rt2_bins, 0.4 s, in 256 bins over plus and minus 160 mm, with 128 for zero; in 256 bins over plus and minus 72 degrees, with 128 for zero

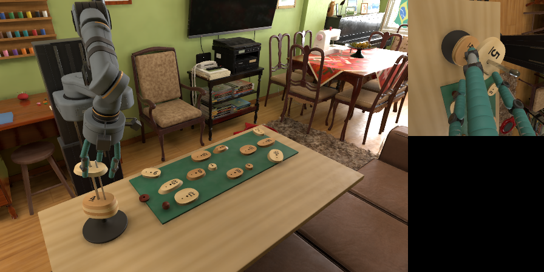R 518 -90 1058, -32 -17 -93, -71 -62 35, 67. Base. Camera 1218 -214 1526, -70 51 -49, 59 81 -1

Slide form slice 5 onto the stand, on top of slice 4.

0 128 128 122 128 129 128 121 128 128 128
